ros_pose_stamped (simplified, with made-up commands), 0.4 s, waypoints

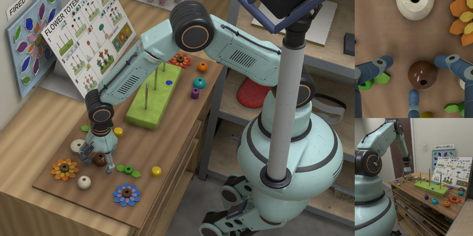R 408 340 35, -1 -1 -100, 85 -53 0, 69, tips 0 -43 146, 37 21 147, -36 21 147. Base. Camera -184 1170 1378, 26 -62 -74, -88 -47 8
pose: {position: {x: 0.4081, y: 0.3401, z: 0.0349}, orientation: {x: 0.874, y: 0.486, z: -0.004, w: 0.001}}
gripper: {position: 0.0686}
thumb: {thumb_x: 0.0000, thumb_y: -0.0425, thumb_z: 0.1463}
index: {index_x: 0.0365, index_y: 0.0211, index_z: 0.1466}
middle: {middle_x: -0.0365, middle_y: 0.0211, middle_z: 0.1466}
base: {forward: 0.0000, left: 0.0000, turn_left: 0.000}

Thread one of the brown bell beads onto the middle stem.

pose: {position: {x: 0.4080, y: 0.3401, z: 0.0257}, orientation: {x: 0.874, y: 0.486, z: -0.003, w: 0.001}}
gripper: {position: 0.0691}
thumb: {thumb_x: 0.0000, thumb_y: -0.0428, thumb_z: 0.1464}
index: {index_x: 0.0368, index_y: 0.0213, index_z: 0.1467}
middle: {middle_x: -0.0368, middle_y: 0.0213, middle_z: 0.1467}
